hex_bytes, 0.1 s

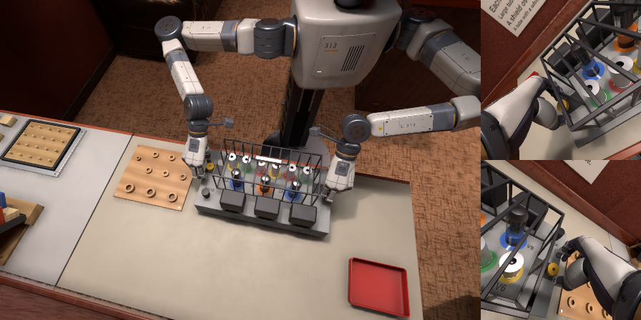R -152 771 386, 9 100 -3, -31 0 -95, 38, tips 15 19 125, 24 73 126, 6 72 125, -10 40 66, -21 39 60. L 251 770 308, 4 100 1, 31 -2 95, 36, tips 15 -22 125, 24 -72 125, 6 -73 125, -10 -41 59, -22 -41 53. Base. Camera 854, -4 88 47, 100 4 0

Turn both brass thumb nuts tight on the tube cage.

800800800800800800C3B8008008008008008008008008008008008008008008008008008008008008009F38008008008008008008008008008008008007F47FE7F8800800800
